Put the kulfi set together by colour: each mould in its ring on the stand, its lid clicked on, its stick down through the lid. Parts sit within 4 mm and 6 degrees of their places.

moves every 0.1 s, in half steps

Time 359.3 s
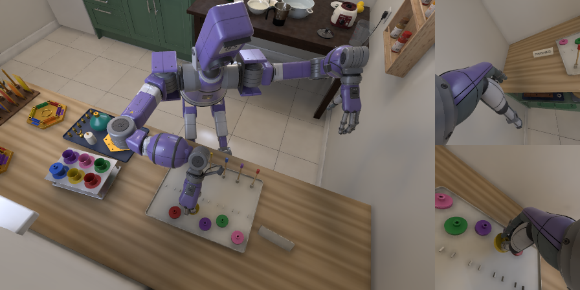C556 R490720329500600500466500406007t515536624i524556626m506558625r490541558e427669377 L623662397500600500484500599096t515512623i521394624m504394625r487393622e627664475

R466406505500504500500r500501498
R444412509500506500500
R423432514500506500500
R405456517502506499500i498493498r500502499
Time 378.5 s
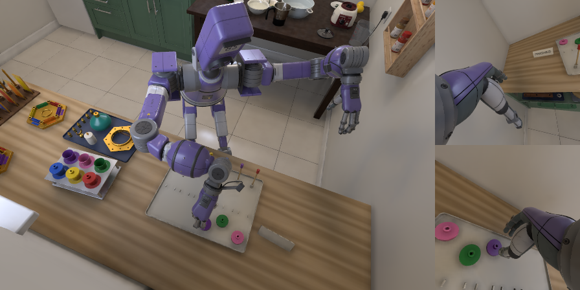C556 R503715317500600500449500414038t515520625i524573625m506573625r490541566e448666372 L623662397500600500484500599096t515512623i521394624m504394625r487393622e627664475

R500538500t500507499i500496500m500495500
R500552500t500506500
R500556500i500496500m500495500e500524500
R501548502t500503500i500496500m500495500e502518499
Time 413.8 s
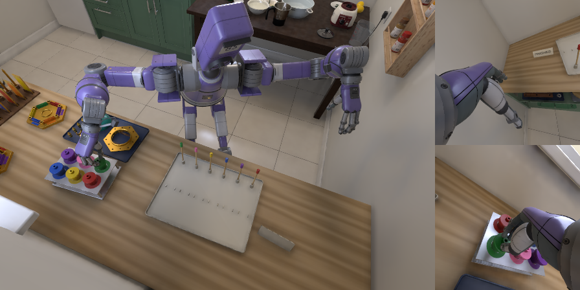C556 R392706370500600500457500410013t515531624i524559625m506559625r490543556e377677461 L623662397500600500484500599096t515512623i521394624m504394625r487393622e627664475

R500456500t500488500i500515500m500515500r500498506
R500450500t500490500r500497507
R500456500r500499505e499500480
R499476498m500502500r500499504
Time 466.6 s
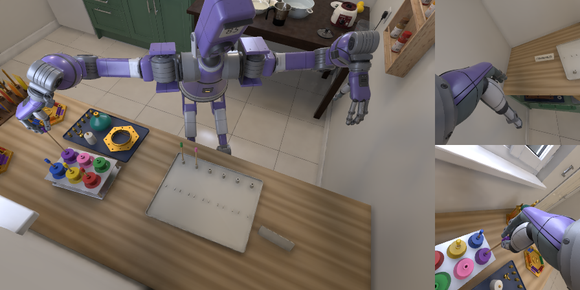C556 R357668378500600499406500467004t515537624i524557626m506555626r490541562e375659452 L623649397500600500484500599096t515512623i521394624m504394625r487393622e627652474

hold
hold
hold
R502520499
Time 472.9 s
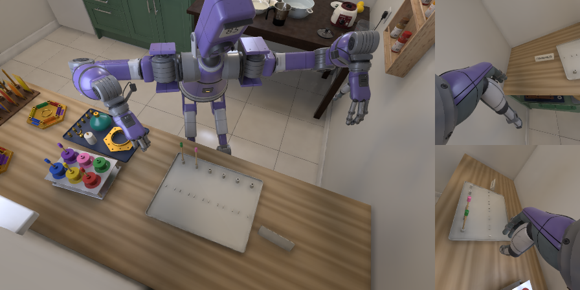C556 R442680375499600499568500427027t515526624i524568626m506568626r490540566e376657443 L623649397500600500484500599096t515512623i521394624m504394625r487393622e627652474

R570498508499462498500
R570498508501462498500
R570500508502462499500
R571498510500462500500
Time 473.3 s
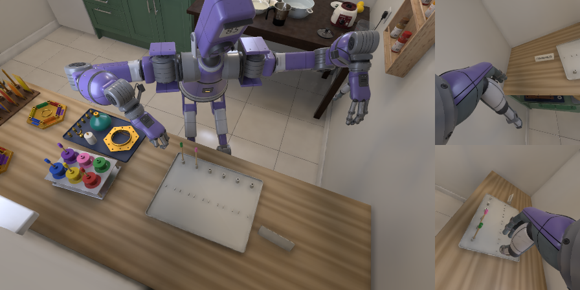C556 R458680377500600500586500450027t515526624i524568626m506568626r490540566e379653431 L623649397500600500484500599096t515512623i521394624m504394625r487393622e627652474

R571498510500462500500e522476442
R571498510500462500500e526472441
R573498509499462498500
R571500510499462498500
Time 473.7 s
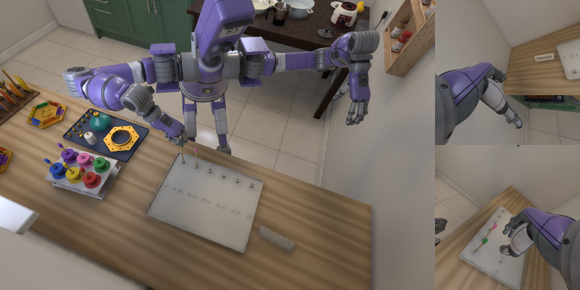C556 R473679379500600499597500476027t515526624i524568626m506568626r490540566e384648417 L623649397500600500484500599096t515512623i521394624m504394625r487393622e627652474

R569500508500462500500
R567504509500462500500
R560510509500462500500
R549516505500464500500
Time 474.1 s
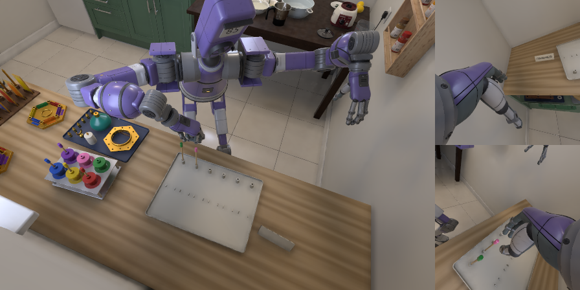C556 R487681381499600499600501504027t515526624i524568626m506568626r490540566e394645404 L623649397500600500484500599096t515512623i521394624m504394625r487393622e627652474

R534522503502470499500
R518526504499478498500e518506481
R505520503499486498500e505504495
R501510502
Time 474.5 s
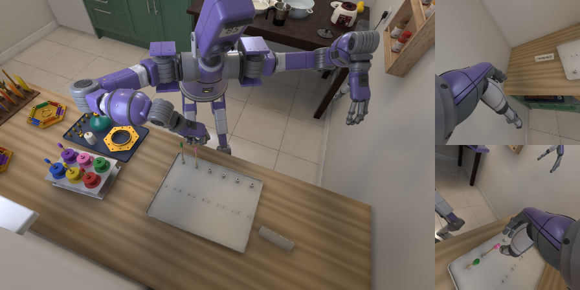C556 R490685381500600500598500519027t515526624i524568626m506568626r490540566e398646399 L623649397500600500484500599096t515512623i521394624m504394625r487393622e627652475

hold
hold
hold
R498516499t500506500i500493500m500494500
R497534497501500502500
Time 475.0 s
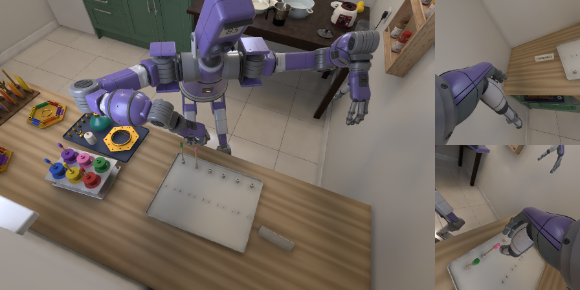C556 R490686381500600499598500519026t515526625i524567626m506567626r490540566e398647398 L623649397500600500484500599096t515512623i521394624m504394625r487393622e627652474

R495546497i499493500m500494500
R498548499t500505500i499492499m500494499
R498540501t500504500i500493500m500494500
R500530500t500505500i500493500m500494500
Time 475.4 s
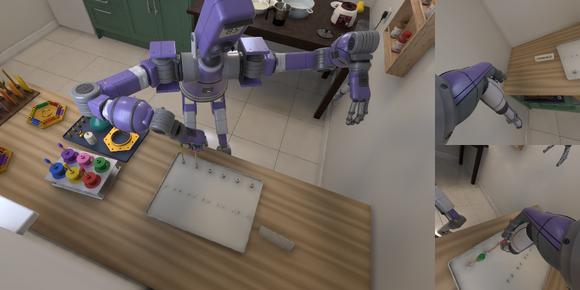C556 R490696381499600500598501519009t515533625i524557626m506559625r490540566e397651398 L623649397500600500484500599096t515512623i521394624m504394625r487393622e627652474

R500514500t500505500i500494500m500495500
Rt500501499i500497499m500499499
Rt500503499m500498499r500500499
R499500498i500500499r500500498
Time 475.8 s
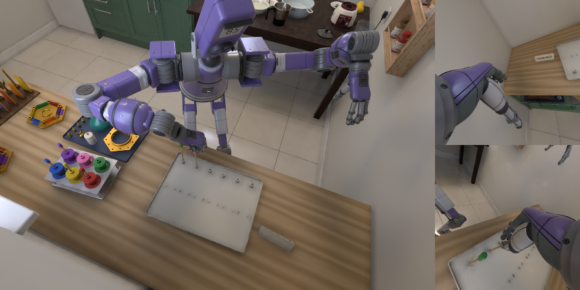C556 R490698381499600500598501519004t515535625i524551625m506557626r490540566e397652398 L623649397500600500484500599096t515512623i521394624m504394625r487393622e627652474

Rt500505499i500498500m500496499r500500497
hold
hold
R500500500t499503499r500500499
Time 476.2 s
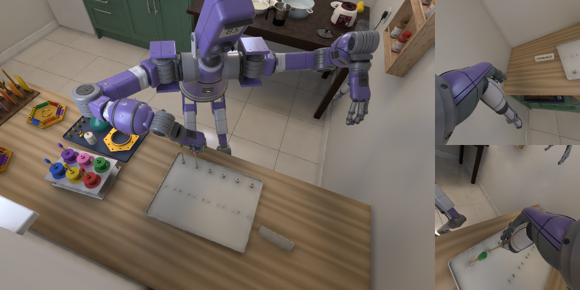C556 R489698381500600500598501519002t516537624i524550625m507557626r490540563e397652398 L623649397500600500484500599096t515512623i521394624m504394625r487393622e627652474

R500498500
R500482500
R500466500e502482499
R500460500e504478501
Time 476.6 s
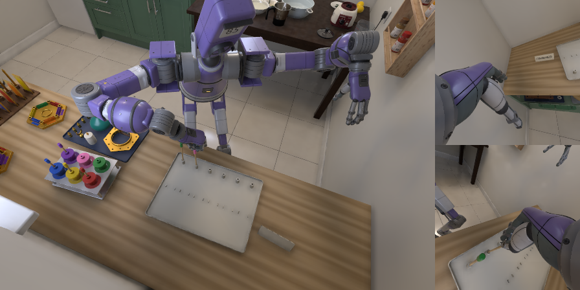C556 R489694381500600500598500519000t516538624i524550625m507555625r490540562e397650399 L623649397500600500484500599096t515512623i521394624m504394625r487393622e627652474

R500458500e504482499
R500448500502506499500t500502500e504480501
R500438500500512500500e498472507
R498458501500510500500
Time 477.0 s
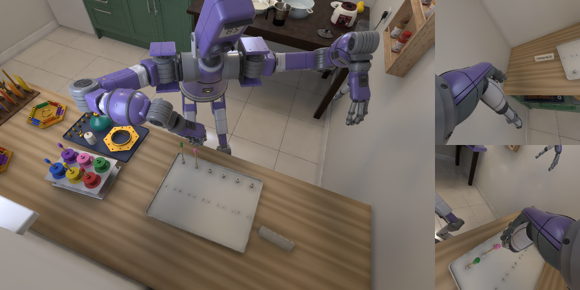C556 R489683381500600500599500514000t515539624i524550625m506553625r490540562e398645399 L623649397500600500484500599096t515512623i521394624m504394625r487393622e627652474

R498484501m500499500
hold
hold
R499506498500498500500t500499500i500501500m500502500
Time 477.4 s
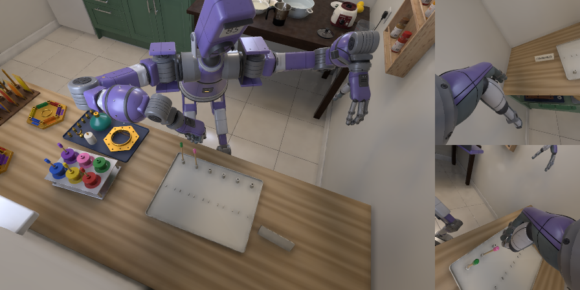C556 R489681381500600500599500513000t515539624i524550625m506552625r490540562e397645400 L623649397500600500484500599096t515512623i521394624m504394625r487393622e627652474

R497516495500494500500t500493501i501509501m500508501r500500502
R496520493500492500500t500488501i500516501m500514501r500500503
R496520493500492500500t500488500i501517500m500513500r500500504
R498512494500494500500i499511499r500500502
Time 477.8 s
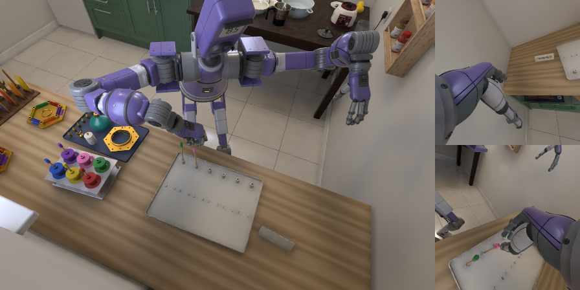C556 R489684380500600500599500517015t515532625i524560626m506562625r490540564e398647399 L623649397500600500484500599096t515512623i521394624m504394625r487393622e627652474

Rm500504500
R500500500
hold
hold
hold
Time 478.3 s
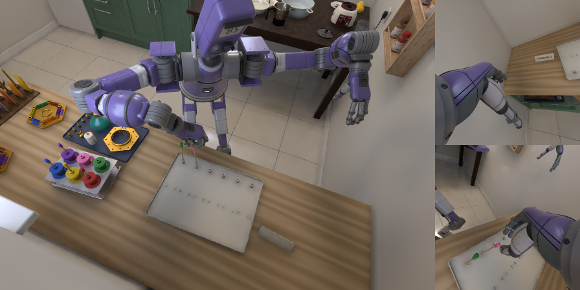C556 R488685379500600500598500519027t515526624i523568625m506568625r490540566e398647399 L623649397500600500484500599096t515512623i521394624m504394625r487393622e627652475

R500516500t500503500i500497500m500496500
R500534500t500504500i500496500m500495500
R498544501m500495500
R498546501t500504500i500496500m500495500
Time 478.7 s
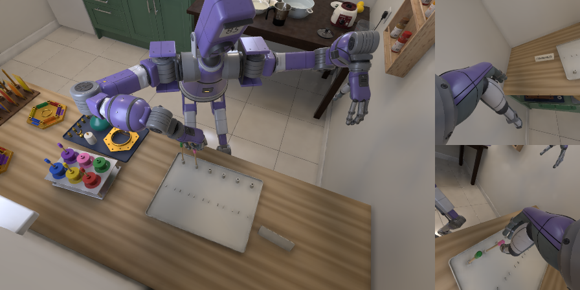C556 R488691379500600500598500519020t515529624i523565625m506564625r490540566e397649399 L623649397500600500484500599096t515512623i521394624m504394625r487393622e627652475

R500540500i500496500m500495500
R500530500t500503500i500496500m500495500
R500516500t500503500i500496500m500495500
Rt500503500i500496500m500495500
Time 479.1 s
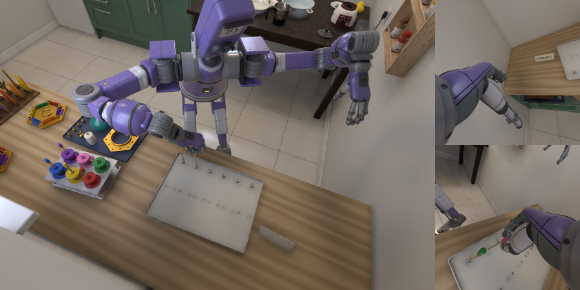C556 R488697379500600500598500519010t515533624i523560625m506557626r490540566e397652399 L623649397500600500484500599096t515512623i521394624m504394625r487393622e627652474

Rt500503500i500496500m500495500
R500500500t500504500i500496500m500494500
Ri500495500
Rt500502499i500499499m500499499
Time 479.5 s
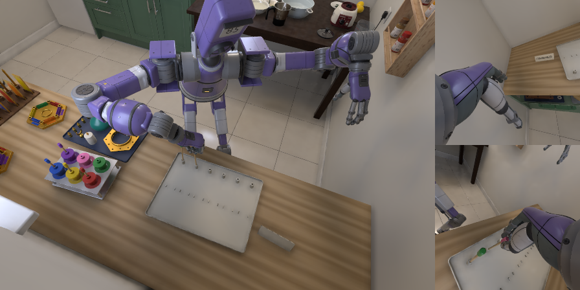C556 R488697379500600500598500519004t516535625i524557626m506552626r490540566e397652399 L623649397500600500484500599096t515512623i521394624m504394625r487393622e627652474

Rt500502499r500500498
Rr500500497
Rt500504500i499497500m500498500
Ri499496500
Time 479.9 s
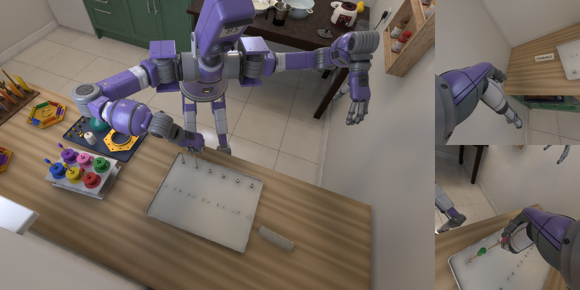C556 R488697379500600500598500519004t515536624i524557626m506553626r490540563e397652399 L623649397500600500484500599096t515512623i521394624m504394625r487393622e627652474

hold
hold
hold
R499484502e497488503
R499466502e499482502
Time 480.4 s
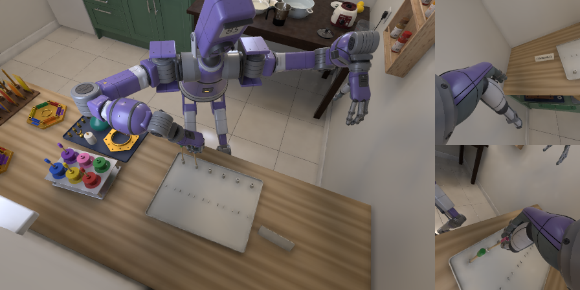C556 R488695379500600500598500519004t515535625i524557626m507552626r490540563e397651399 L623649397500600500484500599096t515512623i521394624m504394625r487393622e627652475

R500458500e501482502
R502456499e502484499
R500448500500506500500e502480501
R498436499500512500500e500472506
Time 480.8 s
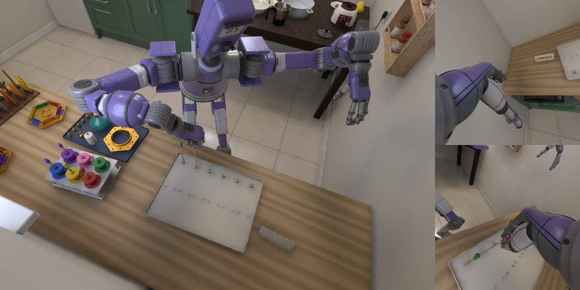C556 R488686379500600500599500517004t515535625i524556626m507552626r490540563e397647399 L623649397500600500484500599096t515512623i521394624m504394625r487393622e627652475

R487424499500522500500
R477414500500532500500
R467428499502536499500
R458448499500538500500
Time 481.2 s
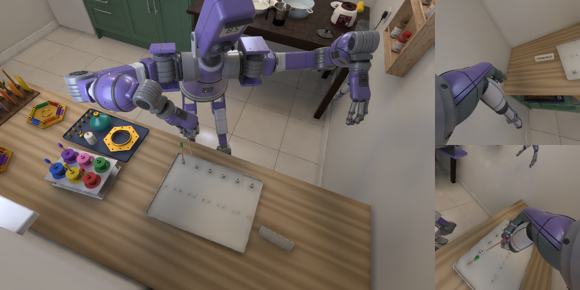C556 R483669379500600500600500493004t515535625i524556626m507552626r490540563e394642404 L623649397500600500484500599096t515512623i521394624m504394625r487393622e627652475

R452468498500538500500
R448478498500540500500
R446488498500538500500
R446496498500538500500
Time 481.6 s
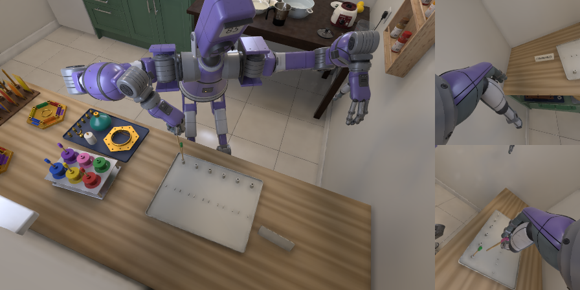C556 R471665379500600500594500465004t515535625i524556626m507552626r490540563e387643414 L623649397500600500484500599096t515512623i521394624m504394625r487393622e627652475

R443498497500540500500
R441500497500538500500
R442500499501538502500
R442500499501538502500
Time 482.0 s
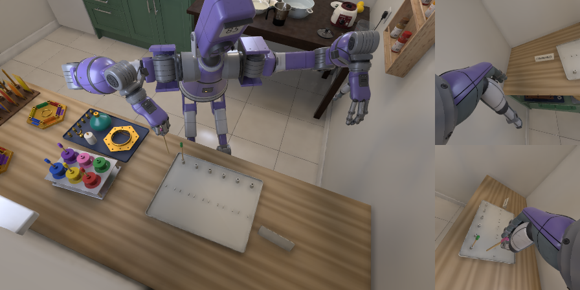C556 R459664378500600500579500439004t515535625i524556626m507552626r490540563e381647424 L623649397500600500484500599096t515512623i521394624m504394625r487393622e627652475

R444500499500538500500
R443502497500538500500
R443502497501538502500
R441500497501540502500
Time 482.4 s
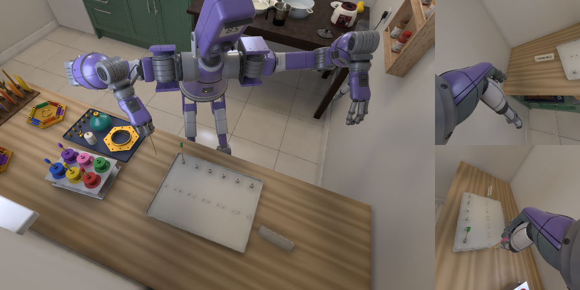C556 R447665378500600500559500419004t515535625i524556626m507552626r490540563e378652433 L623649397500600500484500599096t515512623i521394624m504394625r487393622e627652475

R442500499500540500500
R442500499500538500500
R444500499501538502500
R443500497501540502500
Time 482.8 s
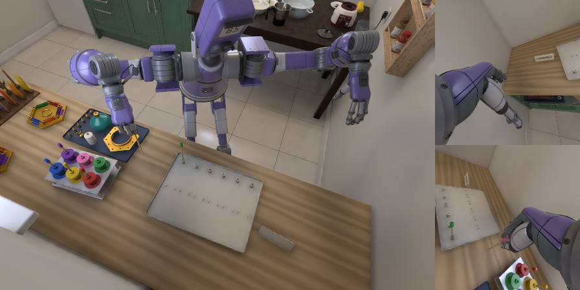C556 R434665377500600500533500405004t515535625i524556626m507552626r490540563e376655440 L623649397500600500484500599096t515512623i521394624m504394625r487393622e627652475

R443500497500538500500
R444502499500538500500
R444502499501538502500
R441500497501538502500
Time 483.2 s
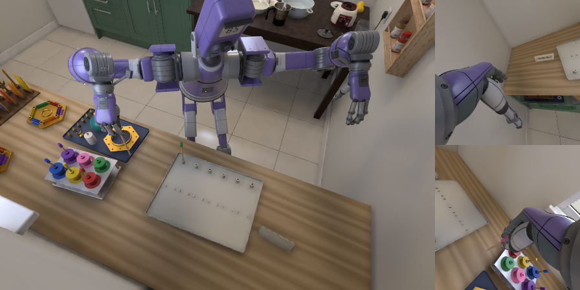C556 R423665377501600500508500400004t515535625i524556626m507552626r490540563e376657445 L623649397500600500484500599096t515512623i521394624m504394625r487393622e627652475

R441500497500538500500
R444500499500538500500
R444500499501538502500
R444500499501538502500
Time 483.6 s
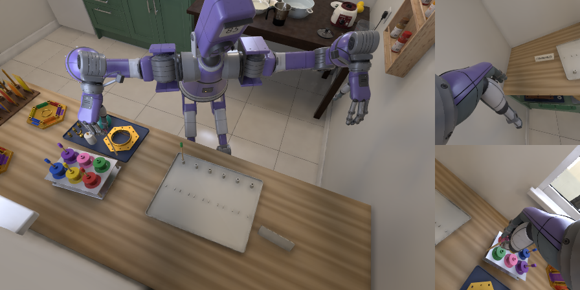C556 R410665376501600500479501402004t515535625i524556626m507552626r490540563e375658449 L623649397500600500484500599096t515512623i521394624m504394625r487393622e627652475

R443502497501540502500
R441502497501540502500
R444500499498538501500e498504501
R444500499498538501500
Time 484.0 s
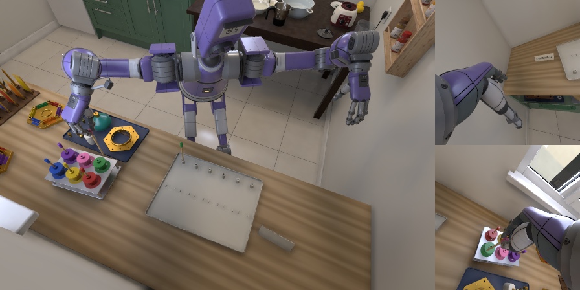C556 R398665376501600500452500412004t515535625i524556626m507552626r490540563e375659450 L623649397500600500484500599096t515512623i521394624m504394625r487393622e627652474

R444500499501538502500
R443500497501538502500
R446500498500536500500
R450500499500534500500
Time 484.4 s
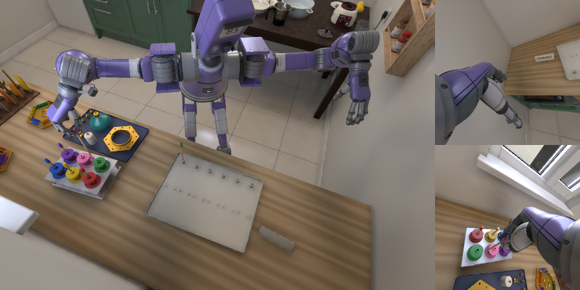C556 R384665375501600500427501432004t515535625i524556626m507552626r490540563e375658450 L623649397500600500484500599096t515512623i521394624m504394625r487393622e627652474

R460502498501528502500
R473502499501518502500
R485500500500510500500
hold
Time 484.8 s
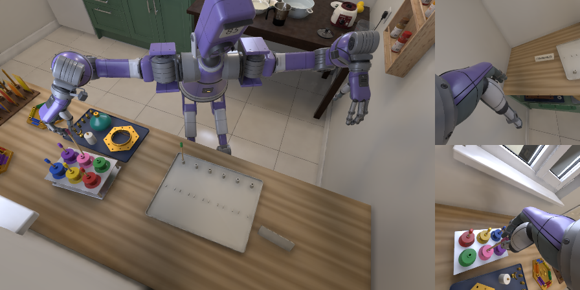C556 R379665375501600500419501441004t515535625i524556626m507552626r490540563e375657449 L623649397500600500484500599096t515512623i521394624m504394625r487393622e627652474

R500500500
R500500500501500502500
hold
hold
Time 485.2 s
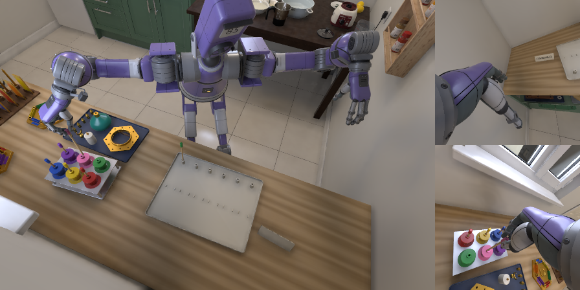C556 R379665375500600500419500441004t515535625i524556626m507552626r490540563e375657449 L623649397500600500484500599096t515512623i521394624m504394625r487393622e627652474

R494502500
R486504502
R482506503
R484506502
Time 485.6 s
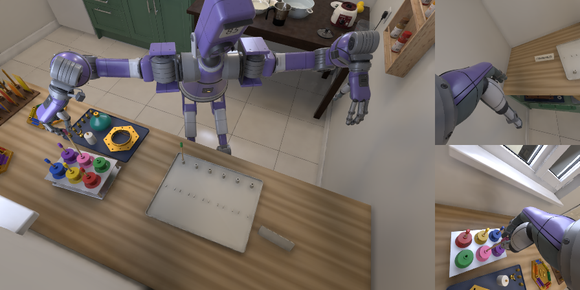C556 R376666375500600500419500441004t515535625i524556626m507552626r490540563e375658450 L623649397500600500484500599096t515512623i521394624m504394625r487393622e627652474

R492508502
R498508501
R500508500
R500510500
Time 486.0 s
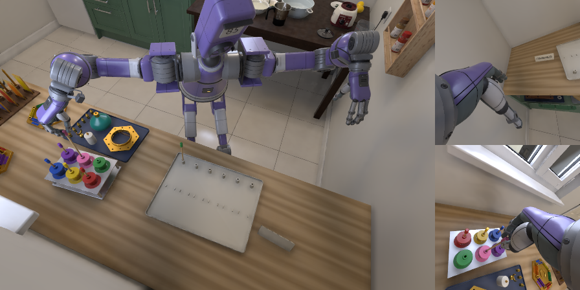C556 R376668376500600500419500441004t515535625i524556626m507552626r490540563e375658452 L623649397500600500484500599096t515512623i521394624m504394625r487393622e627652474

R500510500
R500508500e501508502 Le500498500
hold
R500502500
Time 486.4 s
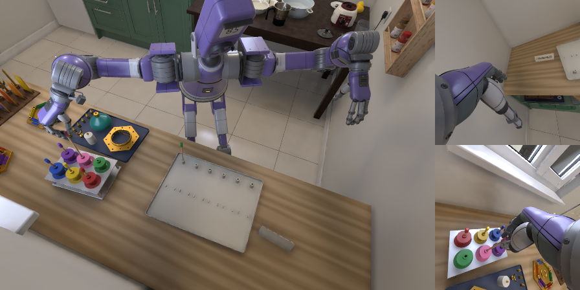C556 R376669376500600500419500441004t515535625i524556626m507552626r490540563e375659452 L623649397500600500484500599096t515512623i521394624m504394625r487393622e627652474

hold
hold
R499520498499498498500
R497542497
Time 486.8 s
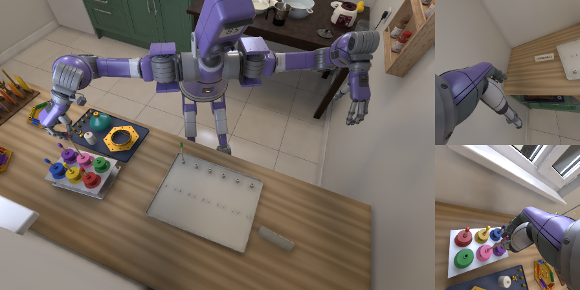C556 R376672375501600500420501441004t515535625i524556626m507552626r490540563e375659453 L623649397500600500484500599096t515512623i521394624m504394625r487393622e627652474

R496554499500500500500
R496558499
R497560497
R497558497e503510518 Le500498500
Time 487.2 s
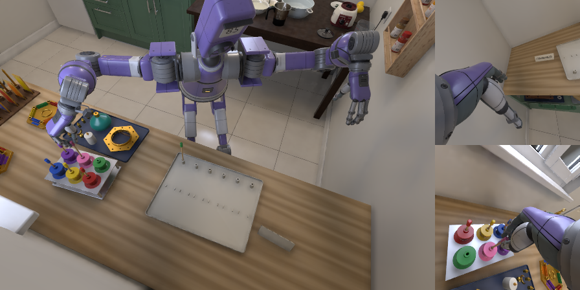C556 R375683375500600500419500441004t515535625i524556626m507552626r490540563e376661458 L623649397500600500484500599096t515512623i521394624m504394625r487393622e627652474

R498550499e502514516
R498540499e501506512
R500530500
R500520500
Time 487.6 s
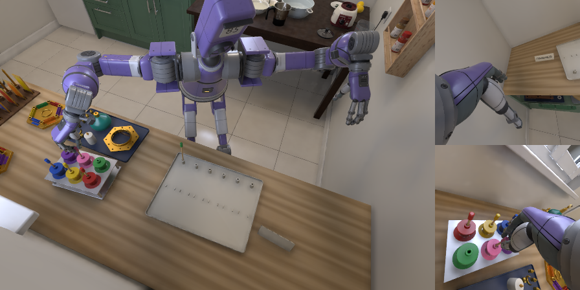C556 R375693375500600500419500441004t515535625i524556626m507552626r490540563e376662461 L623649397500600500484500599096t515512623i521394624m504394625r487393622e627652475

R500510500
hold
hold
Rt501503499i500498499m500500499r500500499
Rt500501500i500499500m500499500
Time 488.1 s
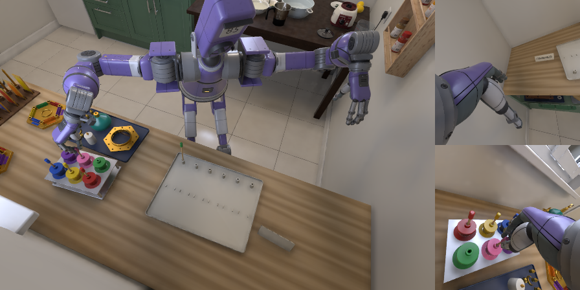C556 R375694375500600500419500441004t515535625i524556626m507552626r490540563e376662461 L623649397500600500484500599096t515512623i521394624m504394625r487393622e627652474

Rt500499500i500501500m500501500r500500501
Rt500498500i500501500m500501500r500500501
Rt500498500i500502500m500503500
Rt500497500i500503500m500503500
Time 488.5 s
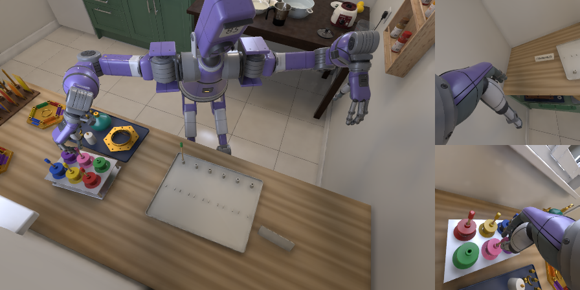C556 R375694375500600500419500441007t515534625i524558626m507553626r490540563e376662461 L623649397500600500484500599096t515512623i521394624m504394625r487393622e627652474

Rt500495500i499506500m500507500
Rt500491500i500510500m500513500r500500501
Rt500493500m500512500r500500502
Rt500496500i500505500
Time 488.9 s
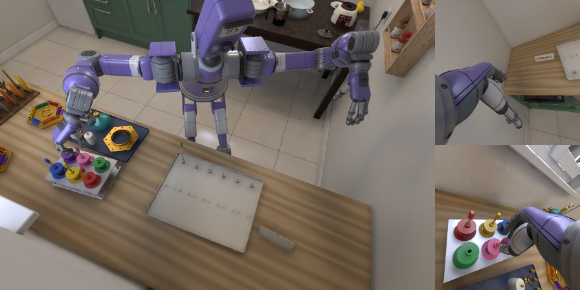C556 R375694375500600500419500441027t515525625i524568626m507566626r490540565e376662461 L623649397500600500484500599096t515512623i521394624m504394625r487393622e627652474

Rt500500499r500500502
hold
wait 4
R500496500
R500480500500492500500
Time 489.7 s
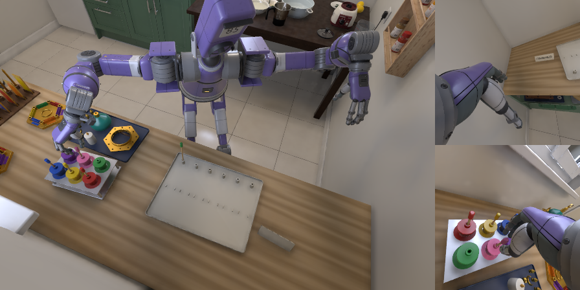C556 R375693375500600500420500440027t515526624i523568626m507568626r490540566e376662461 L623649397500600500484500599096t515512623i521394624m504394625r487393622e627652474

R500460500500480500500
R509452502500472500500
R519452501500466500500
R532468504500462500500
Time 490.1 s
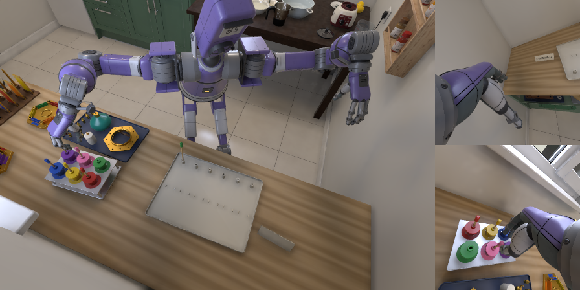C556 R377683375500600500435500424027t515526624i523568626m507568626r490540566e376662462 L623649397500600500484500599096t515512623i521394624m504394625r487393622e627652474

R543484505500460500500e503512510
R549494505500462500500e502512508
R549496505499462498500e502512508
R552498507499460498500
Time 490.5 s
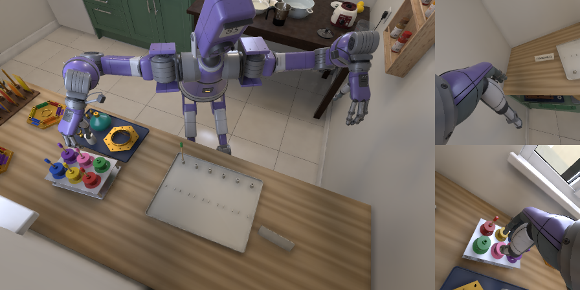C556 R388682376500600500460500408027t515526624i523568626m507568626r490540566e376664464 L623649397500600500484500599096t515512623i521394624m504394625r487393622e627652474

R552498507500462500500
R551498505500462500500
R551498505499460498500
R552498507499462498500
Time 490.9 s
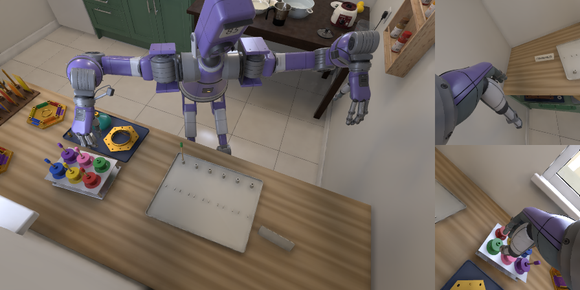C556 R398682377500600500484500401027t515526624i523568626m507568626r490540566e377665465 L623649397500600500484500599096t515512623i521394624m504394625r487393622e627652474

R552498507500462500500
R553498506500460500500e499506490
R551498505500460500500
R551498505499462498500
